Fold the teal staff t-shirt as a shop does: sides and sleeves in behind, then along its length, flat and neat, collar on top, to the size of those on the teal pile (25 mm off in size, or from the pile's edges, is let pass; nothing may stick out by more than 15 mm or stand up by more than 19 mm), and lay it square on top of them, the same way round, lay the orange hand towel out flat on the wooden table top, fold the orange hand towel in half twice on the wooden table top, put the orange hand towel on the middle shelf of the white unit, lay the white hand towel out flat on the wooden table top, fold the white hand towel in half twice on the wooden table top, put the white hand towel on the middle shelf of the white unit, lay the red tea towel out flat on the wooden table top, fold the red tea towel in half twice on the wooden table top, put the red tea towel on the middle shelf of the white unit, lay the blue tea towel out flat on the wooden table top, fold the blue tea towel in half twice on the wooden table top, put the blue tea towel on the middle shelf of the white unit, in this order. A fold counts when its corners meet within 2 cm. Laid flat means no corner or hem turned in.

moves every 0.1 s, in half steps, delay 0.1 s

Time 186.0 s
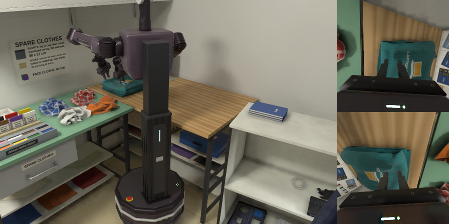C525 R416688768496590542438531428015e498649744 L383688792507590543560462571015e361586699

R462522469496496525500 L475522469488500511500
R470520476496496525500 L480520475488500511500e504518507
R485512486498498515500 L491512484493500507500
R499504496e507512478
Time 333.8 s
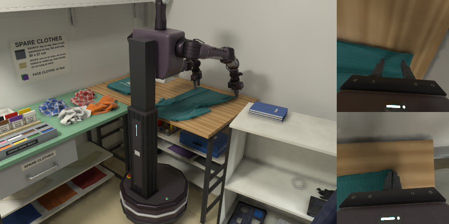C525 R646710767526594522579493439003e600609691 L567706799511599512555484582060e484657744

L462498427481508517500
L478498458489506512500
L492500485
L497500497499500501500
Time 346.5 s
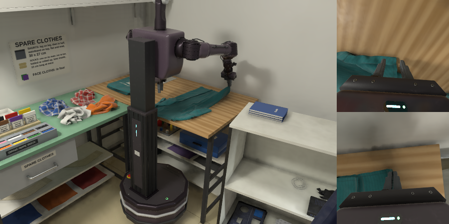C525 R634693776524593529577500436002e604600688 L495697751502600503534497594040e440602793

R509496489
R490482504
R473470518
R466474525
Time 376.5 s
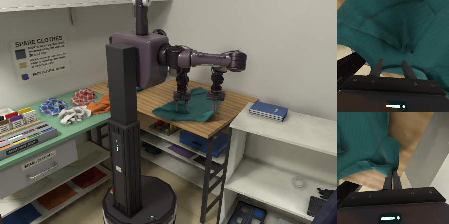C525 R584692658502600503598499480004e590592589 L531702678500600500599500514052e490590722

hold
R497498500
R496498501
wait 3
L500510497499500499500
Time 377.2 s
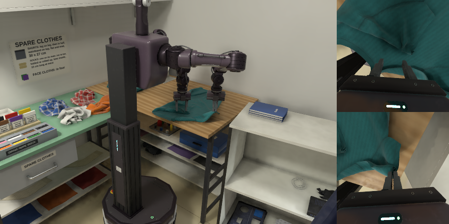C525 R584692658502600503598499480004e590592589 L531702678500600500599500514052e490590722

L505522493496500498500
L509530489492500497500
L511532488489500497500
L506530489489500497500
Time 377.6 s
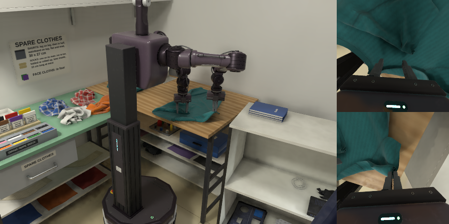C525 R584692658502600503598499480004e590592589 L533708676501600496599499514052e490595722

L505522490490500498500e500518500
Re501498504 L502514490492500497500e499510501
L499508487492500497500
L501504483
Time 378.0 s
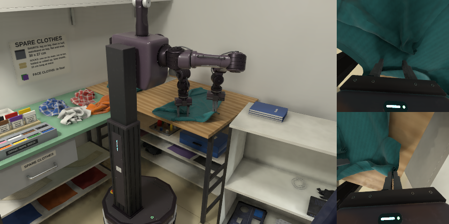C525 R584692658502600503598499480004e590591589 L535712674503599488599498514052e489598723

L501502480496500498500
L505498472496500498500e500520494
L505500466e501532492
L505500463499500499500e502534490
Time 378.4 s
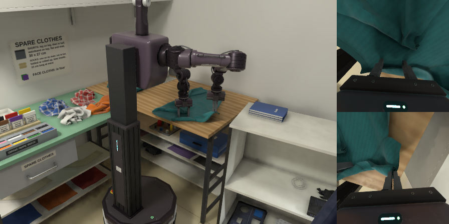C525 R584692658502600503598499480004e590591590 L536713669504599485599498514052e489602722

L505500461497500500500e502536487
L505498458497500500500e505524485
L507498459497500497500e508526479
L505498463e502530485
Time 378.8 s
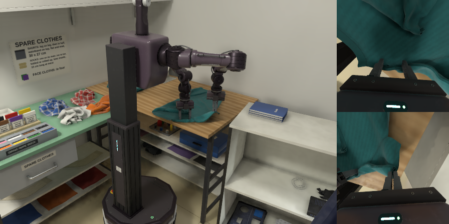C525 R584692658502600503598499480004e590591589 L538713660504598483599498514052e490609719

L502498466497500500500
L503500470497500500500
L503498479497500500500
L501496486497500500500
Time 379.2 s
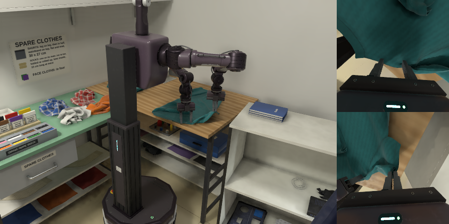C525 R584692658502600503598499480004e590591590 L539713653505598482599498514052e491612716

L498490494
L494470500499500499500
L493452504
L490448506500496500500
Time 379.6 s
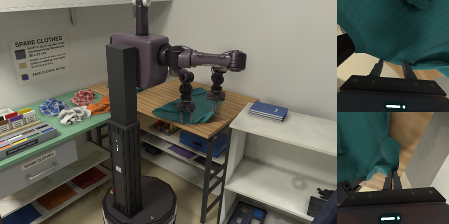C525 R584692658502600503598499480004e590591590 L539708652505598480599497514052e491609718

L485454510504492502497
L482460519508484503500
L480466529510478505500
L473470542508476506500
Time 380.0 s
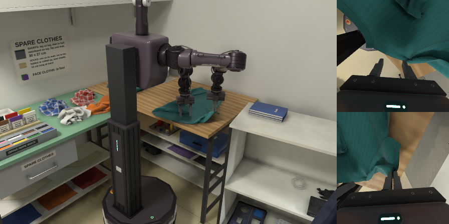C525 R584692658502600503598499480004e590591590 L536698657505599486597499526052e489605722

L466472555508474506500
L462474566510474505495
L457476575511476506492e471470537
L453480582511476506500e465448542
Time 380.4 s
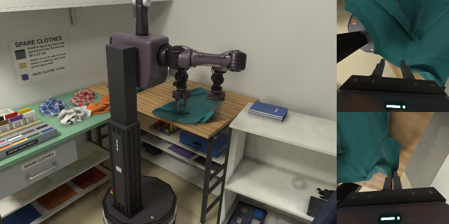C525 R584692658502600503598499480004e590591590 L529693669504600492591500542041e483600730

L451482586510476505500e461450540
L457488575507480505500
L467494556505486503500
L480498529
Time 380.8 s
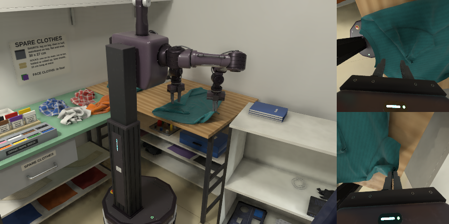C525 R584692658502600503598499480004e590592589 L519690687501600499582500557041e473593738

L492498509
L497498500501500501500
hold
hold
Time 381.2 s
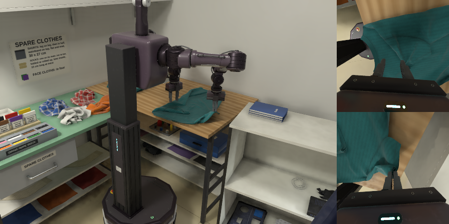C525 R584692658502600503598499480004e590592589 L518690688500600500582500558041e473593739

hold
R490488506 L495498515500494500500
R482480510 L494498532500486500497
R475472514500500497500 L491496550500476500500
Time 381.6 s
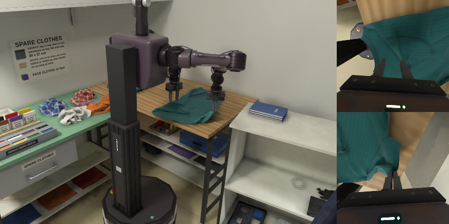C525 R582690659502600503598499480004e590591590 L518690692500600500579500562041e471593740

R469464519503498497500 L489496563500470500500
R466462522 L489494569499468499500
R465464523501498499500 L490494567500468500500
R465466523 L492496566501470499500
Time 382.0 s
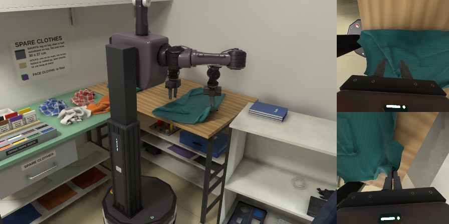C525 R576682664504600505598497481004e591589594 L516689706500600500562500579038e461592746

R465468523501498499500 L493498565501468499500
R465470523 L495498563500468500500
R463470525501498499500e502474538 L496498562501468499500e474494507
R463470525e499462544 L496498562503466497500
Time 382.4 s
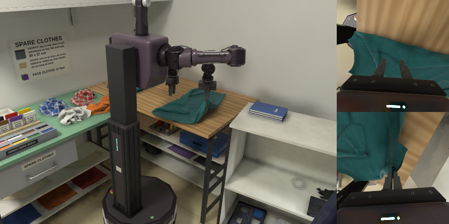C525 R568676669504600506598497482004e591585600 L516688721500600500541499591038e453592748

R462470523501498499500e496468547 L496498562503464495500
R460470525e496472544 L498500561503464495500
R460470527501500499500e494468545 L499500559503464495500
R460476527e491474550 L501498558503466495500
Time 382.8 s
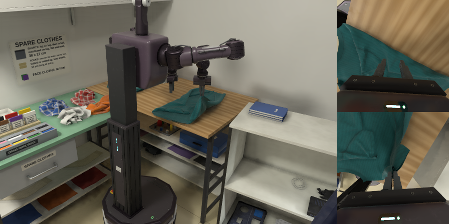C525 R561670674505600507598496483004e591578610 L516688733503600503518497598038e447592750

R460482527501500499500e494492548 L502498557504466496500
R461488529 L505498554506466495500
R461498529 L508498549505466493500
R460514530500498500500 L507500547503468492500
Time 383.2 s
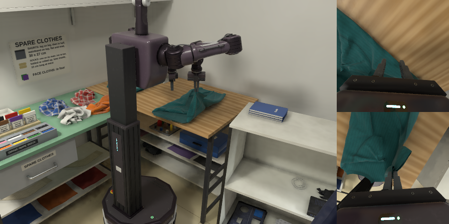C525 R552667682506600507598495483004e589576620 L517688746506600507488493599038e445593751

R458528532499498501500 L507500547503470492500
R457540533497498503500 L507502547503472492500
R457548533497498503500 L510502545505472490500
R458552532499498501500 L513502539505472490500
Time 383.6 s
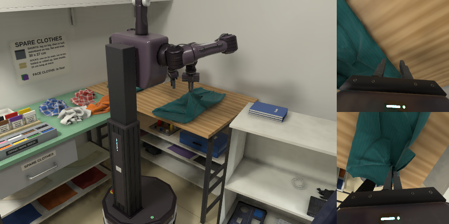C525 R544674688505600506599496484004e585581634 L519689756510599511469493595038e443594751

R460554530499496501500e475528559 L515502535503472492500
R461550529e471526558 L517502531503474492500
R461546529497498503500 L520500525505478490500
R461546529498500504500 L523500525505482490500
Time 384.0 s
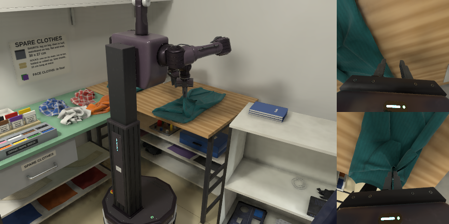C525 R534687696503600503599497486004e579587647 L523690765514598517448493585038e444596751

R461546529500500503500 L523502525503486492500
R463544528499500501500 L521500524503486492500
R464544526497500503500 L519500521505486493500
R467542524 L516502518505486493500
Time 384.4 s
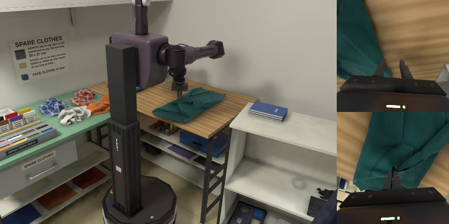C525 R526698703501600501599499486004e572595656 L528690771518596521438494578038e446598750

R470538521500500503500 L516502515503486492500
R473534518 L512500511502490493500
R478532514500500500500e470516527 L511500506503492495500
R481528514500500500500e472516522 L513502499503494495500e516502497
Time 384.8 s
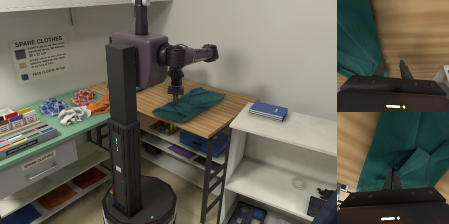C525 R521705707500600500599500486004e566601662 L531691774520595524432496573038e447600750

R484524512 L513502497502496496500
R488518508 L512500495501496499500
R491512502 L507504493501496499500
R497504500
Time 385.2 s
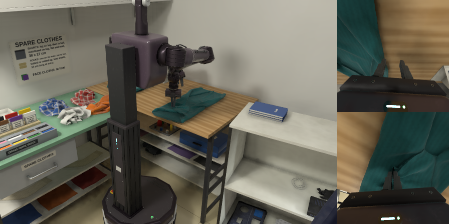C525 R518711710500600500599500486004e562604664 L534692773522594526429497570038e449600749

hold
hold
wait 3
R500500497 L499498496
R502500496 L500498494
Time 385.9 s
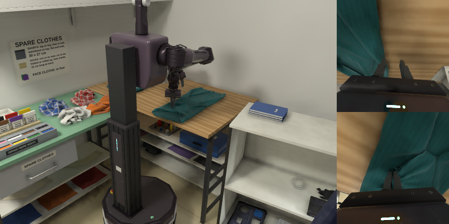C525 R518711710500600500599500486004e562604664 L534692773522594526429497570038e449600749

hold
hold
hold
R497498500
R496500501
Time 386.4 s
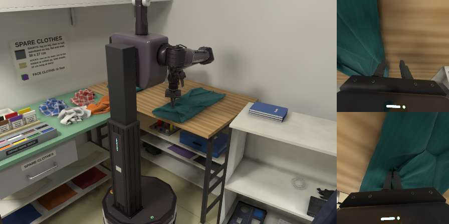C525 R517711710500600500599500486004e562604664 L534692773522594526429497570038e449600749

R491500505
R490500506
R493500507
R493500504500500500514
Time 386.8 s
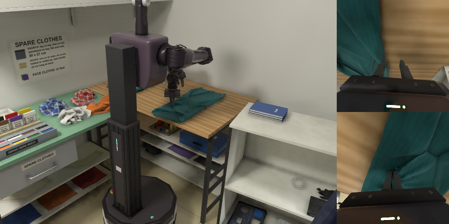C525 R516711712500600500599500486004e561605666 L534692773522594526429497570038e449600749

R490500501
R486500499500500500530
R484500500
R484496500 L500498497
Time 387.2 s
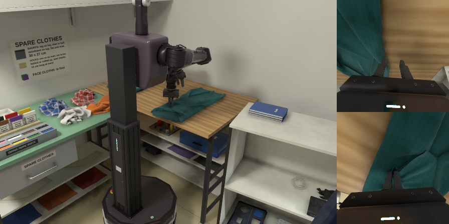C525 R513712713500600500599500486026e558606667 L534692773522594526429497570038e449600749

R490486498 L506498495
R497474497 L512498492
R500462497 L522500489
R500454497e509472498 L529500485500500500497
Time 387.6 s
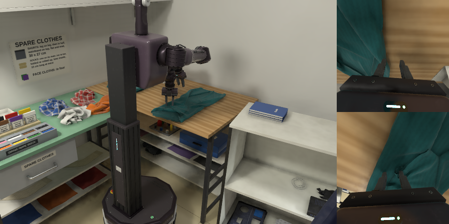C525 R512705713500600500599500486034e559603667 L538693772522594526429497570038e452601748

R500458494500502500500e507472499 L531500483
R502462493500504500503 L534498484501498499493
R504468483500504500500 L537500481500496497500
R509472471500506500504 L538498480500496497489
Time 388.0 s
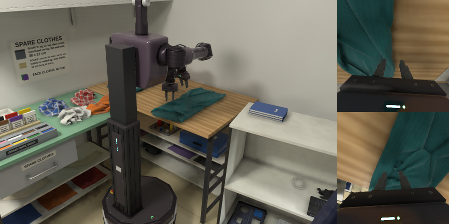C525 R512697710500600500599500484034e562598666 L545693769522594527427498569027e459602746

R514476453500508500500 L540500475500496497500
R518478439500508500503 L543500476502494496495
R520482426500508500500 L544500474502494496500
R520486420500508500500e544492456 L544498474502494496500
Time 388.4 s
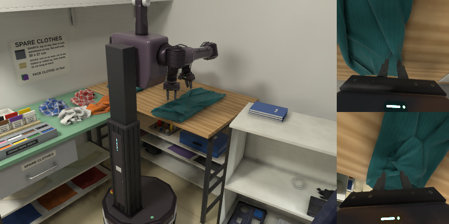C525 R516693699500600500598500478039e570596659 L554693764524593528425499566022e467604742

R518490430500508500500e535492461 L537498478
R514494447e526494469 L526500485501498499500
R507498472 L512500492
R501500492 L500500497500500500497
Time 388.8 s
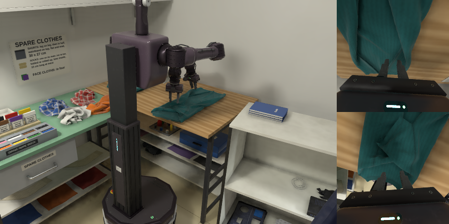C525 R519692687500600501597500475039e576595652 L560693761524593529423499564022e473605738

L497498500
hold
hold
hold
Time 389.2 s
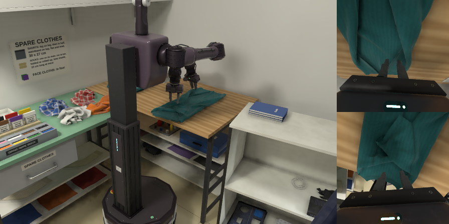C525 R519692688500600500597500475039e576595652 L560693761524593529424500564019e473605737

hold
hold
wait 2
L496498498
hold
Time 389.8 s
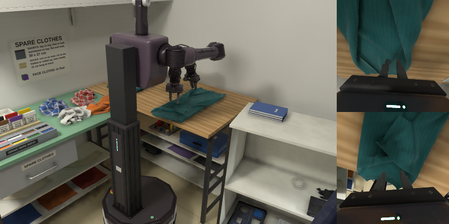C525 R519692688500600500597500475039e576595652 L560693761524593529424500565019e473605738

hold
hold
B502500500
B508500500
B516500499
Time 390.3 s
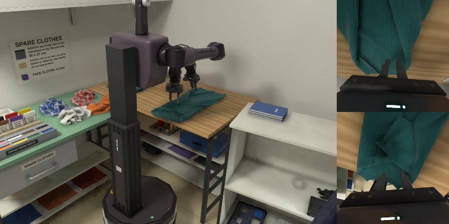C525 R520692689500600500597500475039e577595653 L561693762524593529424500565019e473605739

B524500499
B531500499
B536500499
B540499498
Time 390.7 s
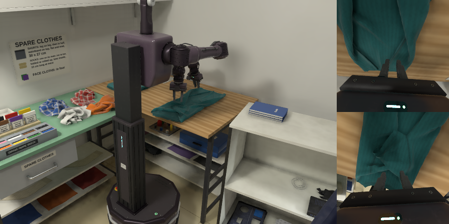C525 R530692700500600500597500474039e585595662 L571694773524593529424500565019e482605748

B543499498
L497496497 B543500499
B542500499
B540500498
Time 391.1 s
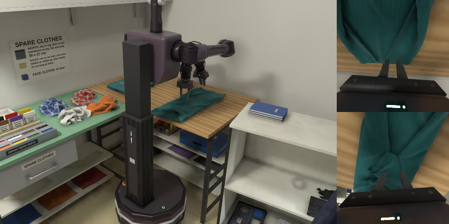C525 R543692714500600500597500474039e598595676 L584694787524593529424500565019e495605763

B536500498
B530500499
B523499499
R496498496 B516499499
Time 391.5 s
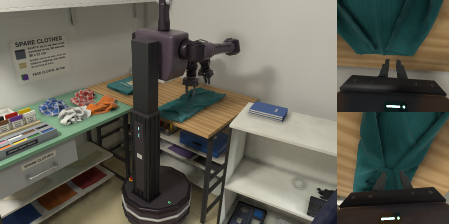C525 R551692724500600500596500473039e607595686 L593694797524593528424500566019e504605773

R496498496 B508500500
hold
hold
hold
